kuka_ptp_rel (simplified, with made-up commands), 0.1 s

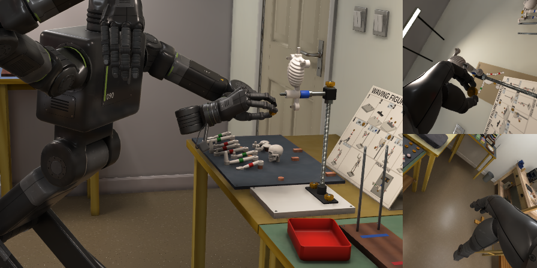R joints 157 67 -114 101 -102 115 -103, 407 -458 428, 0 0 -100, 50 -86 0, 96, tips 15 -12 123, 21 106 124, 4 106 125, -13 107 122, -28 104 102. L joints 66 32 -93 127 -52 -112 41, 481 147 238, 75 64 -17, -51 39 -76, 17, tips 15 -31 124, 24 -62 125, 6 -63 125, -10 -43 56, -22 -42 51. Torso joints 229. Base. Camera 1025 -1500 617, -40 88 -25, 91 42 3

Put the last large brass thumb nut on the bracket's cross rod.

R: PTP_REL {A1 -0.03, A2 -0.04, A3 0.00, A4 0.03, A5 0.02, A6 0.00, A7 0.07}
L: PTP_REL {A1 -1.47, A2 -2.22, A3 2.53, A4 -0.95, A5 -2.12, A6 3.15, A7 -4.86}
L: GRIP(1.8)
